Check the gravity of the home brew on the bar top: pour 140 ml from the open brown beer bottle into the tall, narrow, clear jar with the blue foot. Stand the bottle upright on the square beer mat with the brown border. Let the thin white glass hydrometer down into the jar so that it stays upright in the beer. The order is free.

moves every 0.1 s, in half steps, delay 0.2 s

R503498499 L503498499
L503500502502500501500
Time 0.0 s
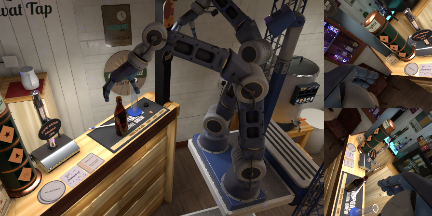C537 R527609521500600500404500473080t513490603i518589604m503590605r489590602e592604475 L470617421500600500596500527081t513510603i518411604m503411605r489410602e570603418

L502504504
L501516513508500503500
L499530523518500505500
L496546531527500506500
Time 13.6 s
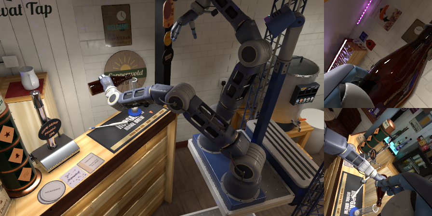C537 R527609521500600500404500473080t513490603i518589604m503590605r489590602e592604476 L431679536466560572535580451060t512496604i517417606m503430606r489427602e522644455

hold
L504494498499500502500
hold
L504494501499500502500
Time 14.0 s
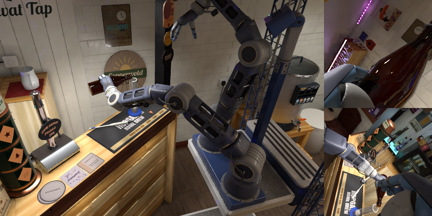C537 R527609521500600500404500473080t513490603i518589604m503590605r489590602e592604476 L431679536466560572534580450060t512496604i517417606m503430606r489427602e522644455

L504494501499500502500
hold
L502496497499500502500
hold
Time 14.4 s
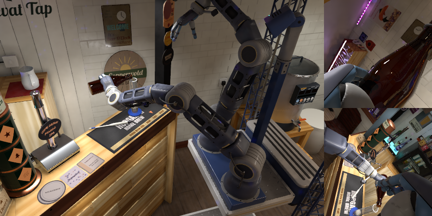C537 R527609521500600500404500473080t513490603i518589604m503590605r489590602e592604476 L431679536465560572534580450060t512496604i517417606m503430606r489427602e522643455

L503496499
hold
L504494501
L504494498499500502500
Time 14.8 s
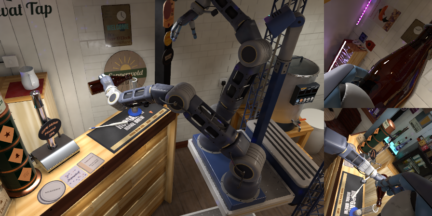C537 R527609521500600500404500473080t513490603i518589604m503590605r489590602e592604476 L431679536465560572533580450060t512496604i517417606m503430606r489427602e522643455

hold
hold
L503496499
hold
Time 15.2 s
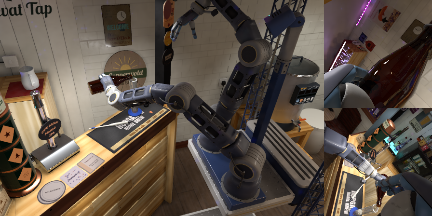C537 R527609521500600500404500473080t513490603i518589604m503590605r489590602e592604476 L431679536464560572533580449060t512496604i517417606m503430606r489427602e522643455

hold
hold
hold
hold
